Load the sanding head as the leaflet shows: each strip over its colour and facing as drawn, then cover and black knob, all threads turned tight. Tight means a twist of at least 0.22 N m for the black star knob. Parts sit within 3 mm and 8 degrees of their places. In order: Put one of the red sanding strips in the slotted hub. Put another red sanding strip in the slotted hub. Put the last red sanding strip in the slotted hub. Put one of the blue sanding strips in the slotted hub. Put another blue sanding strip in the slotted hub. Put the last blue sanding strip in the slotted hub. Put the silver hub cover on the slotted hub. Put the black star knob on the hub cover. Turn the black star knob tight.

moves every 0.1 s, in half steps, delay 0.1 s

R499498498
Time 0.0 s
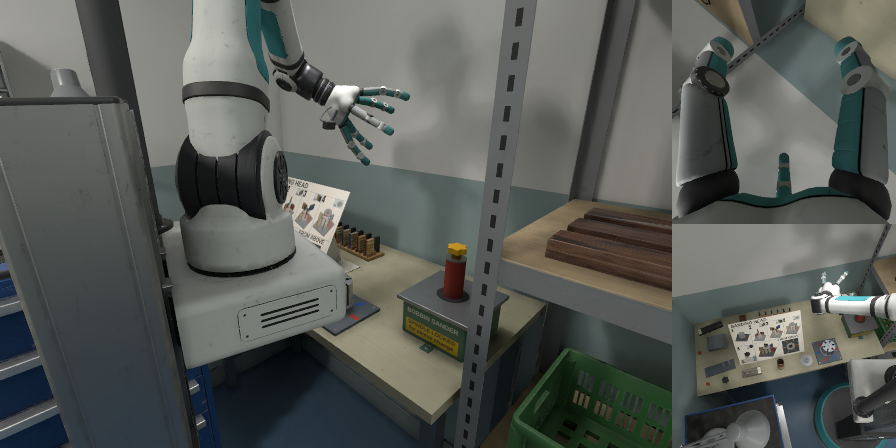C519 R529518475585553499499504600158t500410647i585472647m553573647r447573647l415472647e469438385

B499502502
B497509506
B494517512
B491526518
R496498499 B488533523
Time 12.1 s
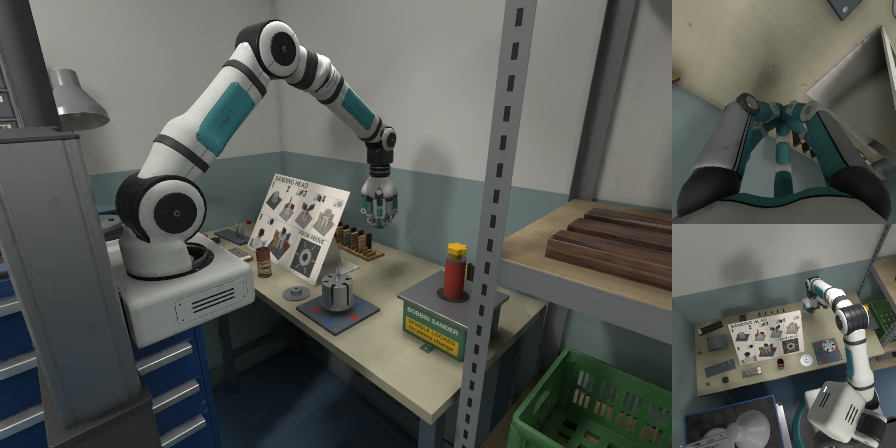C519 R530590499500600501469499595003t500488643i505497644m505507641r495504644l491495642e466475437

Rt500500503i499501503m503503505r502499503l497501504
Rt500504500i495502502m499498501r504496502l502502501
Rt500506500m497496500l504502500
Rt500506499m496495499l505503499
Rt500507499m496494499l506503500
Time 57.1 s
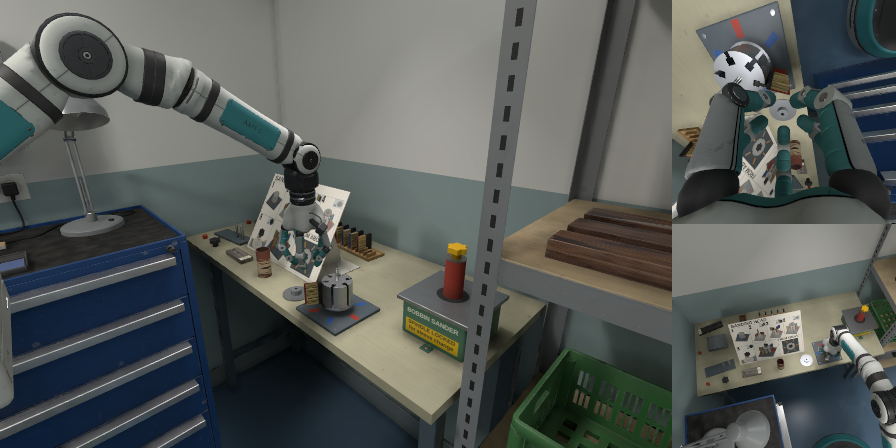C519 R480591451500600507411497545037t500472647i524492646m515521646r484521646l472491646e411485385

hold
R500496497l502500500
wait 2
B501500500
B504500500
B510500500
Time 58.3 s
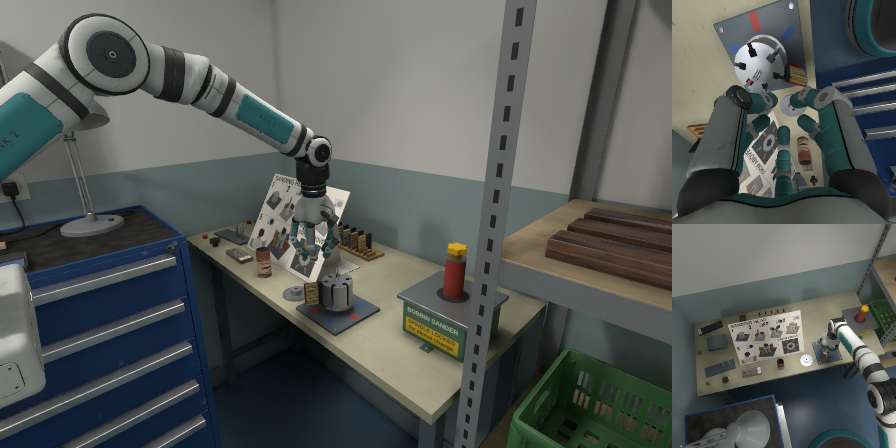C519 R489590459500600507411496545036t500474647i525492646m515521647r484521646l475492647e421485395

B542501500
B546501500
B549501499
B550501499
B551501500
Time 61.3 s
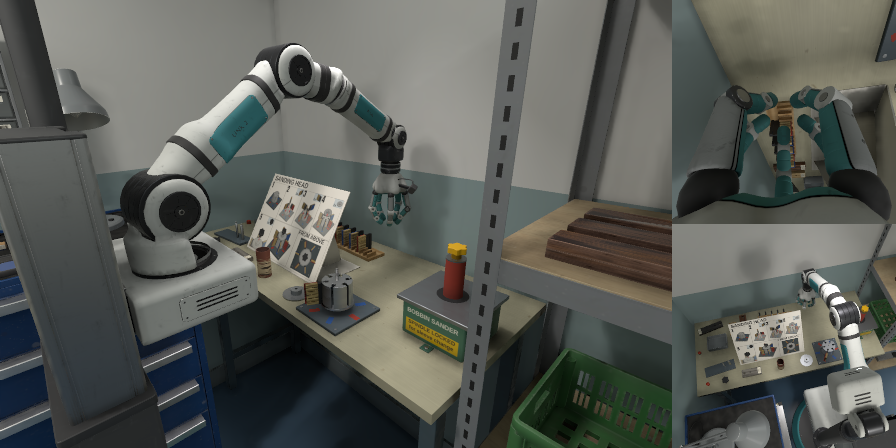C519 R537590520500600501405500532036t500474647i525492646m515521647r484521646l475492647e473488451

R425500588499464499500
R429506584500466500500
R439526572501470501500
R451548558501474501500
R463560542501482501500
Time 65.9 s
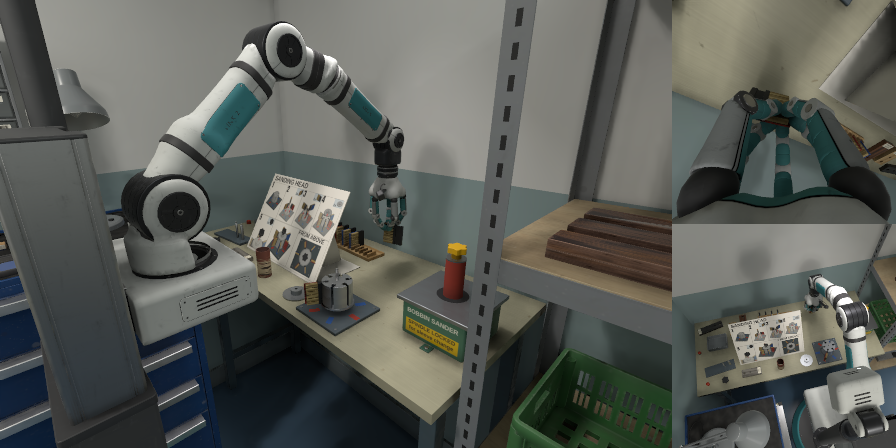C519 R534590497500600500489500599012t500484644i508494645m508511643r492508645l484498644e467474436

R419498410500596500500
R416498429499588501500i478518479r522482479l524492486
R421500444499578501500
R432502459499564501500t499515491l524491486
R446504468499552501500
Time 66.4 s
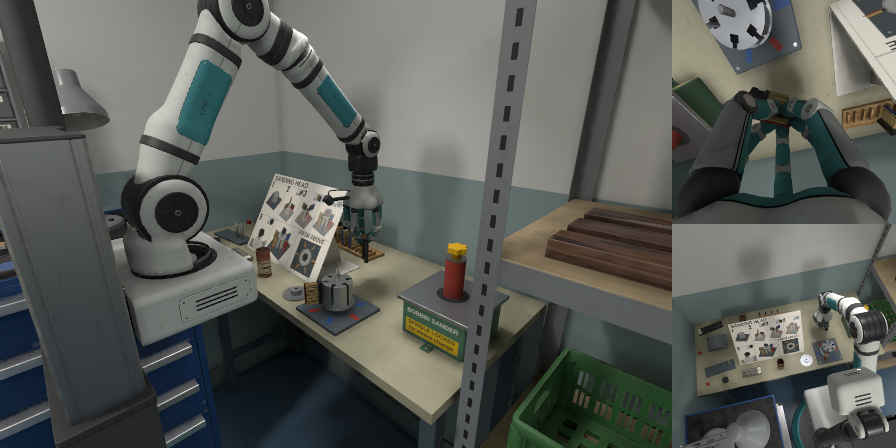C519 R514591477501600500564499577012t500484644i508495645m508511643r492508645l484498644e454462424

R462510477499536501500t499515491i478519479l524489486
R474516485500524500500
R485514492501514501500
R493508496t499515491m486486487r523482479l525488486
hold
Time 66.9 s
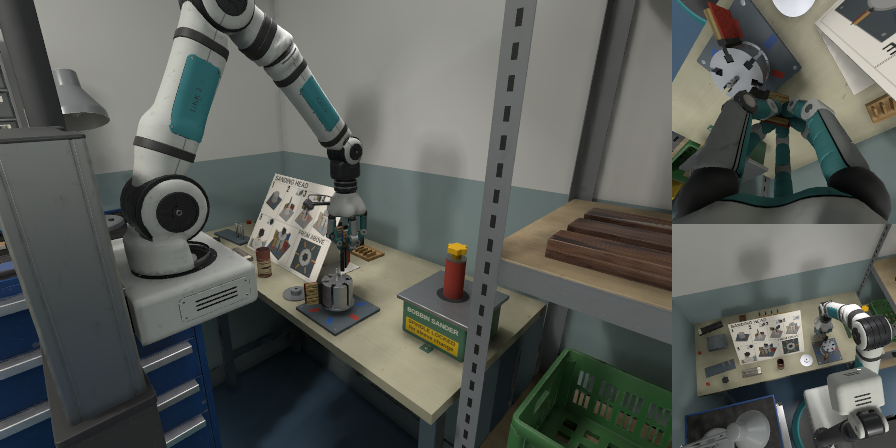C519 R506594473500600500582500557012t500484644i508495645m508511643r492508645l484498644e451461423

hold
R500498497500500500500t499515491i479520479m485486487l524486487
hold
Rt499515490i479521478r524483478l525486486
Rt499515491
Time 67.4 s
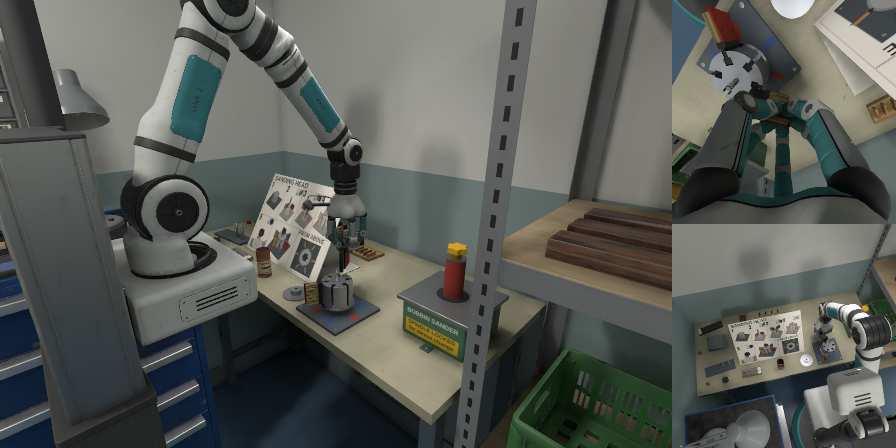C519 R506594473500600500582500557012t500484644i509495645m508511643r491508645l483497644e451461423

hold
R497502497496502499500
R496506496494504498500
R494508498494502498500t499515491m485486486r525483478
R497508497t499515491i479521478
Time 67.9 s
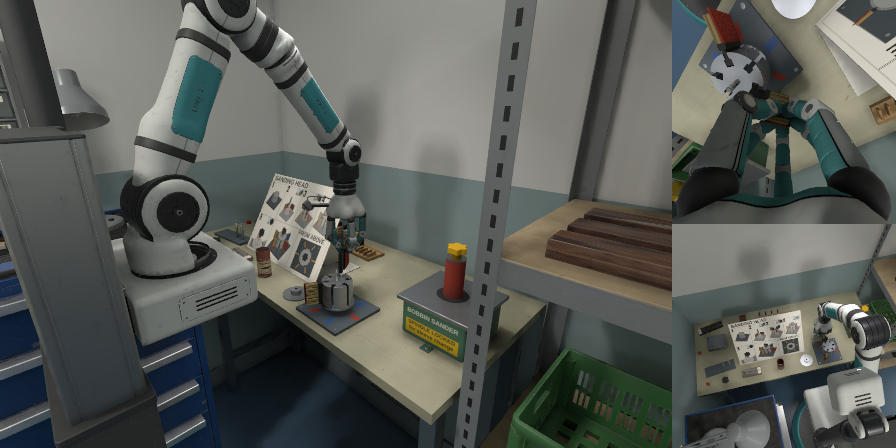C519 R505595473501600497583501556012t500484644i509495645m508511643r492508645l483497644e452462424

R500508497t499515491i479522478
R500508497t499514491r526483477
R500508497t499514491l524486486
R500508497t498514491
R500506497t498514491m485485486
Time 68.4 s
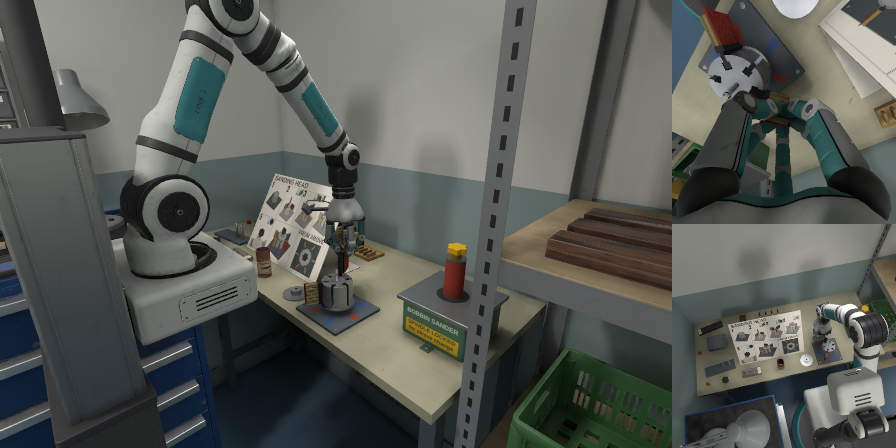C519 R505598473501600496583501556012t500484644i509495645m507512643r492508645l483497644e453463426

Rt498514491
Rt498514491
Rt498514492r527483477
Rt498514492
R500502497t498514492
R500512497t498514491
R500526497t498514491
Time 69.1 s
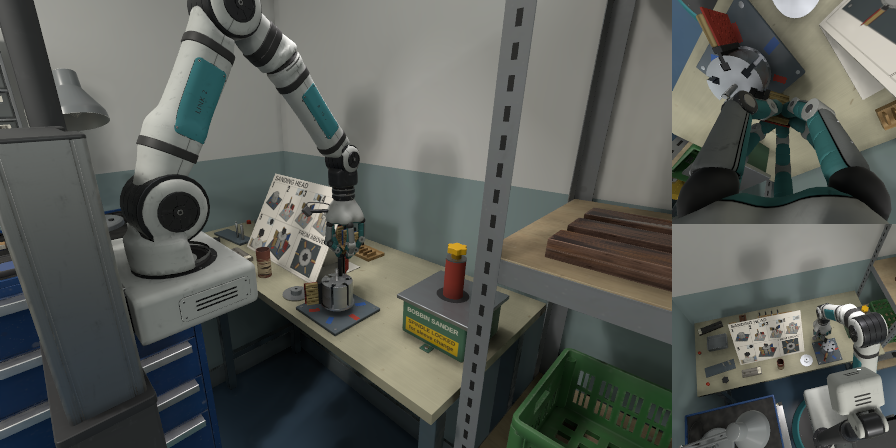C519 R505599473501600496583501556012t500484644i509495645m508511643r492508645l483497644e454463427

R500538497t498514492r528484476l524486487
R500544497t498514492
R500542497t498514492
R500534497t498514492
R500520497t498514492
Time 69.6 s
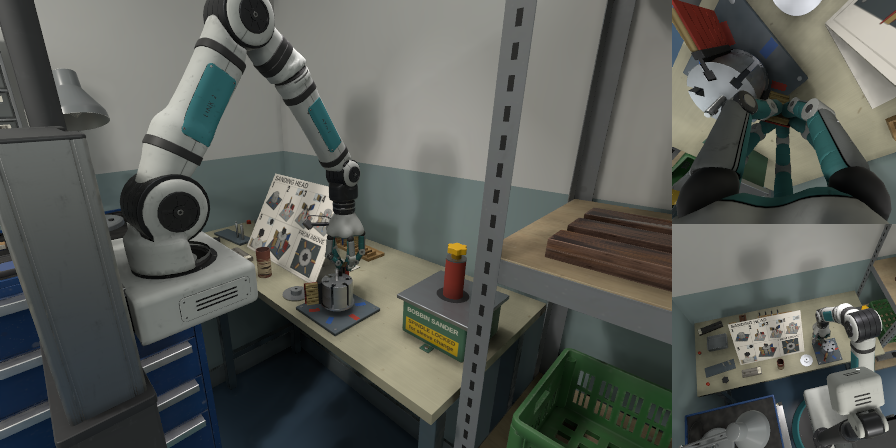C519 R505610473501600496583501556012t500484644i509495645m508511643r492508645l483497644e459467432

R500508497t498514492
Rt498514492
Rt498514492
Rt498514491
Rt498514491
Rt499508496i485510489m491492493r514487488l514496493
R500500497t500501499i499501499m499499499r502499499l502499499
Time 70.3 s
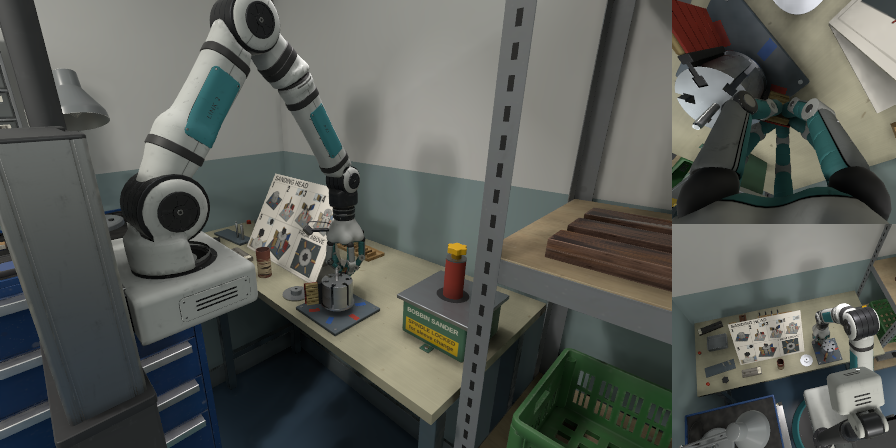C519 R505612473501600496583501556012t500484644i509495645m508512643r492508645l483497644e460468432

Rt500499500i501500500m500501500r500501500l500499500
R500500497m500501500l500499500
R500494497t500499500i501501500m500501500l500499500
R500480497t500499500i501501500m501501500r501501499l500499500
R503460497503502500500t500496500i504500500m503503500r499503499l497497500
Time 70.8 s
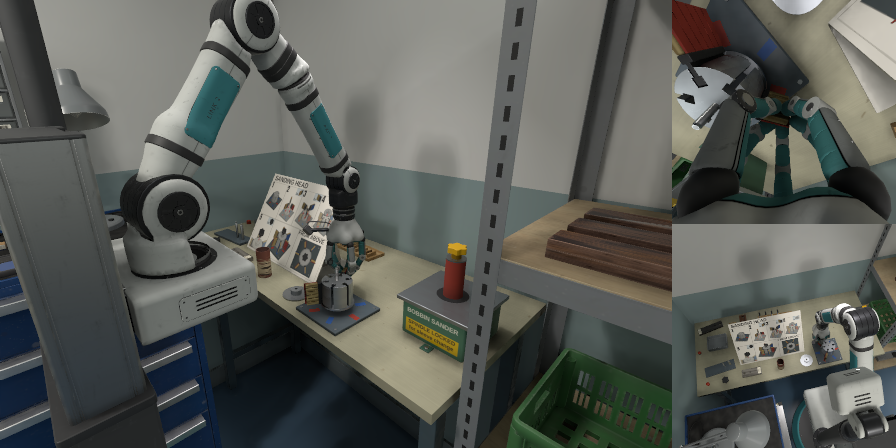C519 R505611473501600496583501556017t500481645i511494646m509513644r490510646l481498645e459467432

R507434498504504501500t500492501i512498500m505506502r495510500l493494501
R518426500506512502500t500490501i515497500m505506502r493512500l491493501
R542440507504526501500t500493501i511498501m504505502r495508501l494496501
R568466520501542501500t500499501r498504501l499499501
R594486535501558501500t500502501m502502501
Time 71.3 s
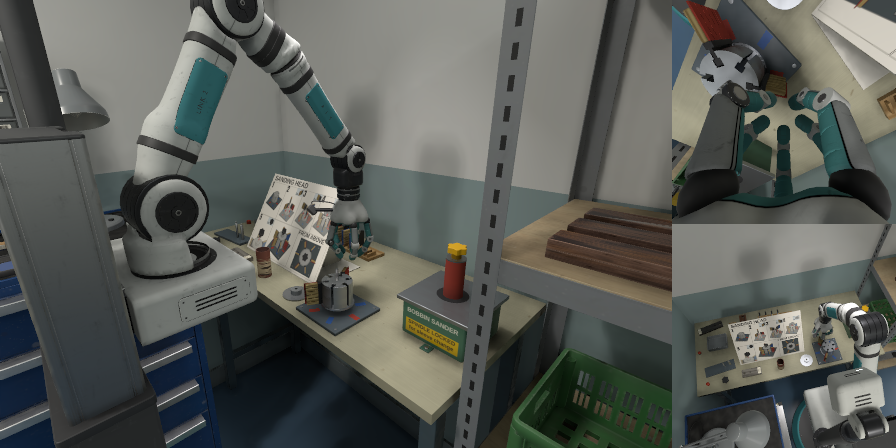C519 R511596475500600500590500544037t500471646i524492646m514520646r484521646l473491646e457464426

R602496550500568500500
R595500565500570500500
R573502586501568499500t500501500l501500500
R549504610501568499500
R522506629501562499500
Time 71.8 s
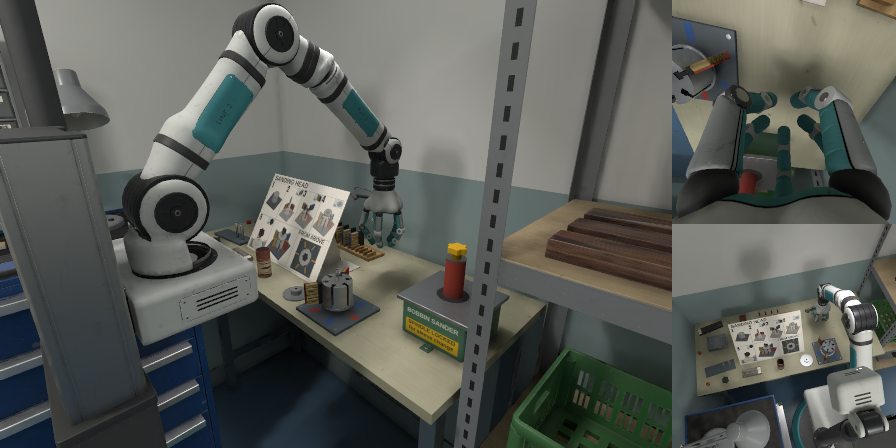C519 R535596493499600500599500484037t500473647i525492646m515521646r484522646l474492646e471478440

R493510638501552499500
R470512634501542499500
R454512625501530499500
R445512611501518499500
R438512597503510500500
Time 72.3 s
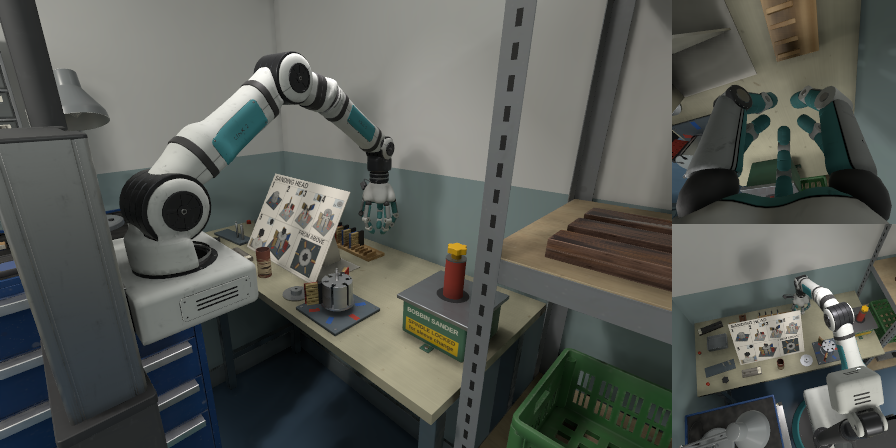C519 R530599528500600499585500447037t500474647i525492646m515521646r484522646l475492646e471494458

R433512588503506500500
R432512584
R430514582
R430514582
R437512575
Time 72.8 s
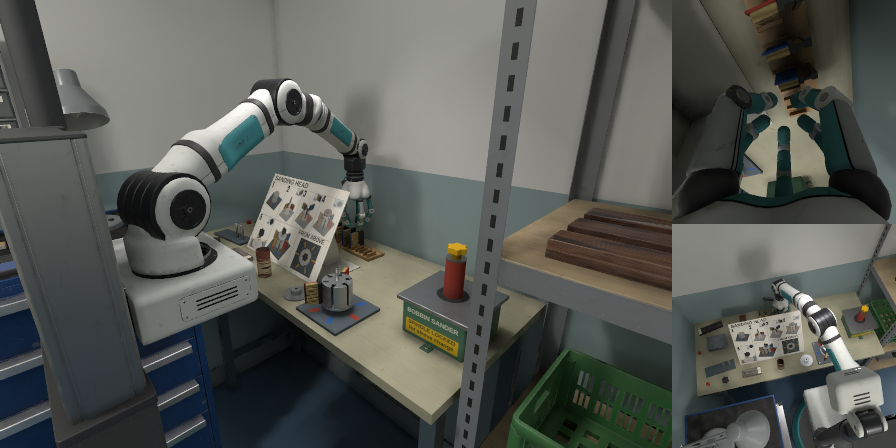C519 R512603552500600500582500443037t500474647i525492646m515521646r484522646l475492646e464506470

R448508558
R467506537
R483502519
R492498506
hold
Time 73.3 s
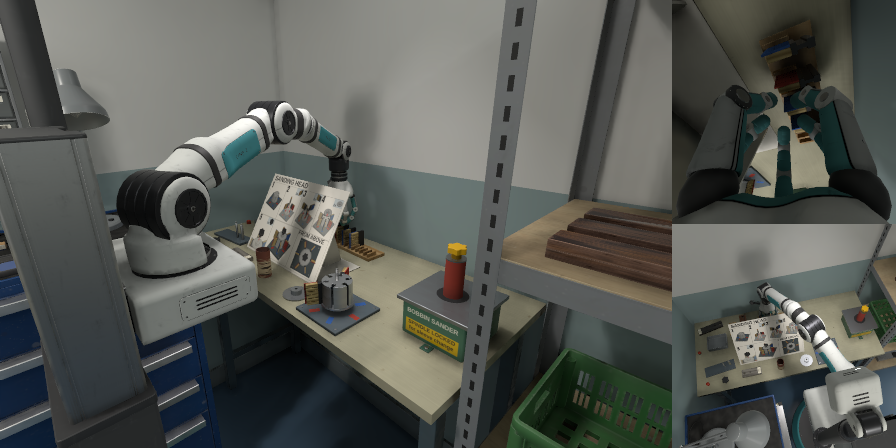C519 R502606564500600500582500443037t500474647i525492646m515521646r484522646l475492646e461514475

hold
hold
R498504506
R494510516
R493520520
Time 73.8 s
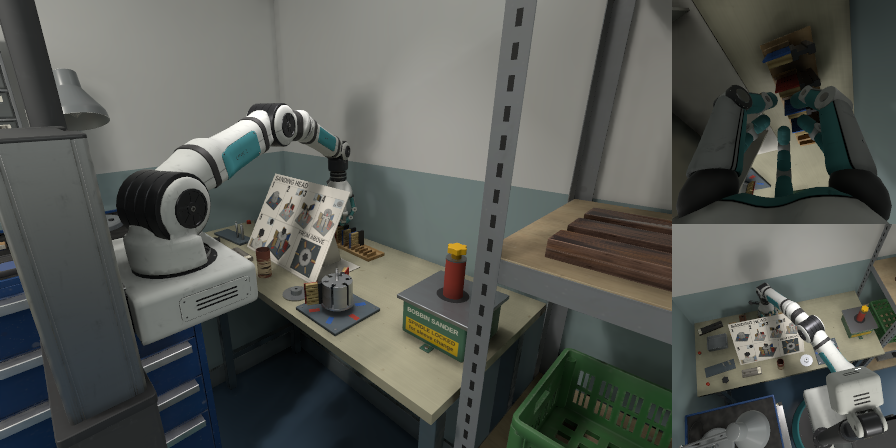C519 R501607566500600500582500443037t500474647i525492646m515521646r484522646l475492646e461517476

R494526519
R495534509
R497534500t500502500i499500500m499499500r501499500l501500500
R500524497t500505500i496501500m497497500r503496500l504501500
R500512497t500505500
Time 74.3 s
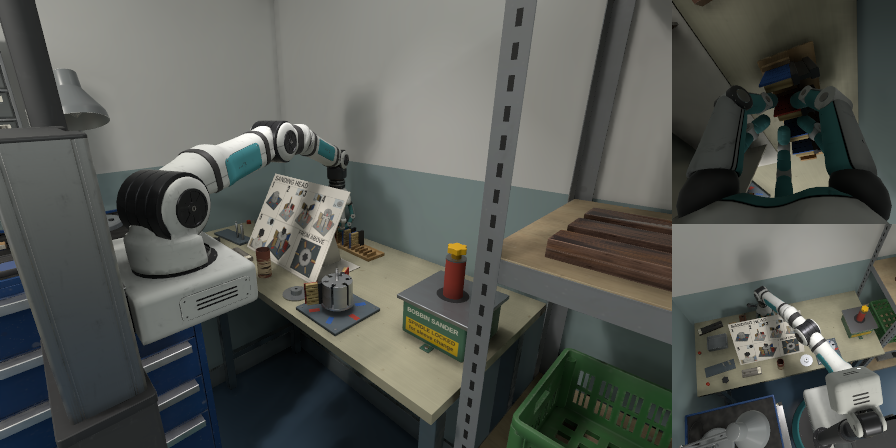C519 R501615569500600500582500443034t500476647i524492646m515520646r485520646l476492646e461525479

Rt500505500i496501500m497496500r503496500l504502500
Rt500505500i496501500m498496500r503497500l504502500
Rt500505500i496502500m498496500r503497500l504502500
Rt500505500i501500500m501500500r503496500l505501500
Rt500505500r503496500l503500500
